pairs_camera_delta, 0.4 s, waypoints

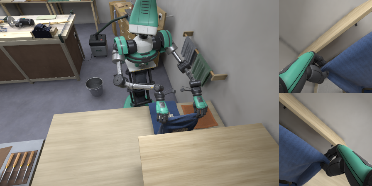R 165 185 927, 2 87 50, 15 49 -86, 3, tips 21 42 122, 21 63 126, 4 58 125, -12 53 122, -28 55 109. L 399 156 955, 4 87 49, -17 -48 86, 5, tips 13 -41 123, 21 -61 125, 4 -62 126, -13 -58 122, -28 -57 109. Base. Camera 1126, 2 -64 -77

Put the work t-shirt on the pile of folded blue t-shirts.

R: position x=-6 y=-11 z=+36 rotation rx=+2.6 ry=-0.2 rz=+0.2 grip=-3 thumb thumb_x=-2 thumb_y=+21 thumb_z=-10 index index_x=-1 index_y=-19 index_z=-7 middle middle_x=+0 middle_y=-7 middle_z=-3 ring ring_x=+0 ring_y=+0 ring_z=+0 little little_x=+0 little_y=+0 little_z=+0 | L: position x=-6 y=-11 z=+35 rotation rx=+2.9 ry=-0.2 rz=+0.2 grip=-5 thumb thumb_x=+5 thumb_y=-24 thumb_z=-11 index index_x=-1 index_y=+15 index_z=-6 middle middle_x=+0 middle_y=+9 middle_z=-3 ring ring_x=+1 ring_y=+2 ring_z=-1 little little_x=+0 little_y=+0 little_z=+0 | base forward=+0 left=+0 turn_left=+0.0
